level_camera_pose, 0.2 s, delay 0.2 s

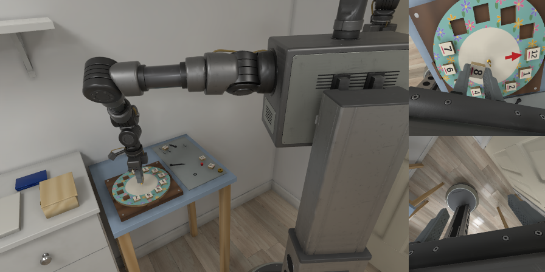R 701 268 1096, 0 100 0, 100 0 3, 110. L -296 667 819, 0 100 0, -11 0 99, 25. Camera 755, -2 50 86, 100 4 0
R675567524500600500600500503110 L426667455500600500489500599025

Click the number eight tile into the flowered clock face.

L413673442500600500451500587000
